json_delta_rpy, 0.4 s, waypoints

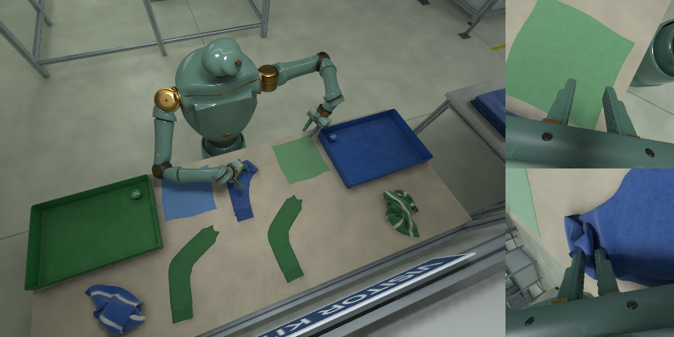R 399 23 34, -32 64 -70, 31 -63 -71, 16. L 363 375 155, 11 -42 -90, -97 -25 0, 36. Base. Camera 910 -160 1094, -42 19 -89, 34 94 4

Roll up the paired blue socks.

{"right": {"position": {"x": 6.0, "y": -12.8, "z": 15.0}, "rotation": {"roll": -2.6, "pitch": -1.6, "yaw": 0.0}, "grip": 0.22}, "left": {"position": {"x": -0.5, "y": 0.8, "z": -0.7}, "rotation": {"roll": 0.6, "pitch": -0.1, "yaw": 0.1}}, "base": {"forward": -0.1, "left": -0.6, "turn_left": 0.0}}
